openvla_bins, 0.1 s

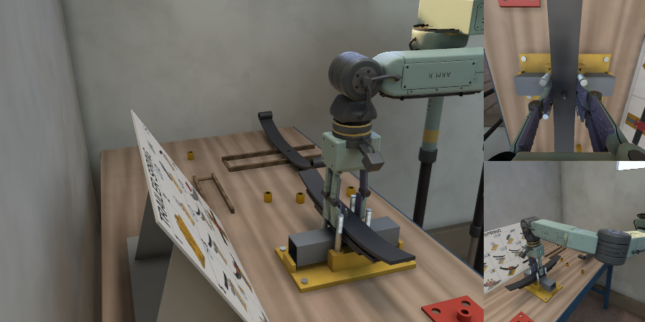R 188 90 829, 3 92 39, -96 14 -24, 41. Base. Camera 515, -3 -92 -39

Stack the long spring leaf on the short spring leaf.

128 130 129 128 128 128 65 128 128 128
